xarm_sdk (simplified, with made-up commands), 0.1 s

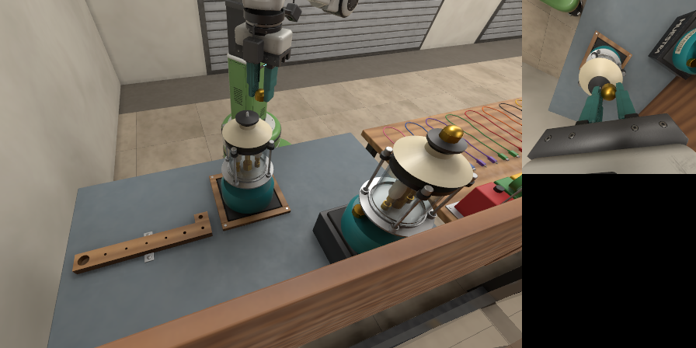R 450 -637 369, 0 0 -100, 99 12 0, 27. Base. Camera 726 -1026 637, -37 55 -75, 80 60 4
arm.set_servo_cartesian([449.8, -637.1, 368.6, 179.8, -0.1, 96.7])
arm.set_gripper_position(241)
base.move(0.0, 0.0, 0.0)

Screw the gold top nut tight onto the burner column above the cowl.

arm.set_servo_cartesian([429.9, -651.6, 372.9, 180.1, 0.2, 97.2])
arm.set_gripper_position(2)
base.move(0.0, 0.1, 0.0)
